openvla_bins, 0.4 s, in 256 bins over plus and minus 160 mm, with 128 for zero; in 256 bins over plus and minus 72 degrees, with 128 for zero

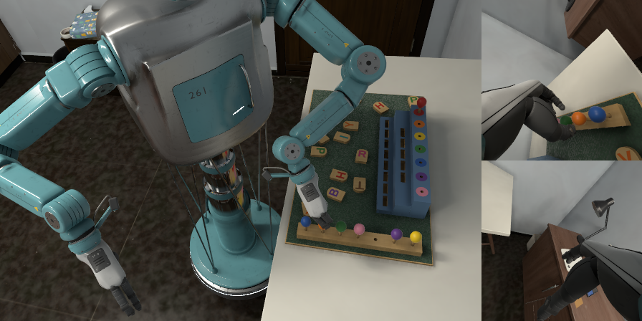R -258 280 914, 12 62 77, 52 62 -58, 96, tips 15 -12 123, 21 106 124, 4 106 125. L 220 151 1098, 44 49 76, -29 -72 63, 22, tips 15 -21 124, 16 -73 125, 6 -43 74. Camera 1086, -12 -62 -77

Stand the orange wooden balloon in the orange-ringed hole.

128 128 128 128 128 128 255 128 128 128 128 128 128 128 128 128 131 137 139 129 129 127 60 128 128 128 128 128 128 128 128 128
